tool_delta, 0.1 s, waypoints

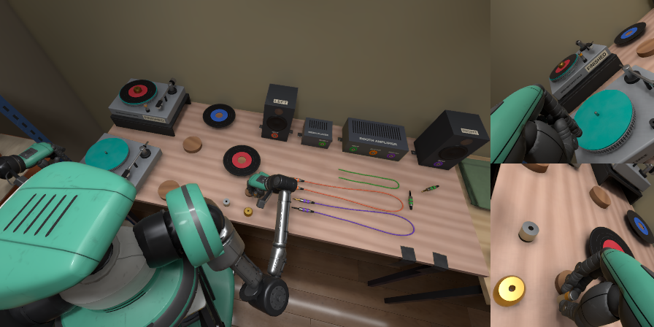R 51 879 430, 0 100 -1, -74 0 67, 6, tips 16 34 125, 23 56 125, 6 54 126, -10 40 60, -21 40 54. L -651 719 482, 13 94 31, -37 34 -86, 0, tips 21 -44 80, 18 -48 125, 6 -44 75, -10 -40 66, -22 -39 60. Base. Camera 913, 1 84 55, 100 -1 0

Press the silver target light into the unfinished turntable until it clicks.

R501504492499499501494t500510497i499496499m500495498r500501497l500500498 L500499500500500501500t500500500i500500500m500500500r500500500l500500500 B500500499
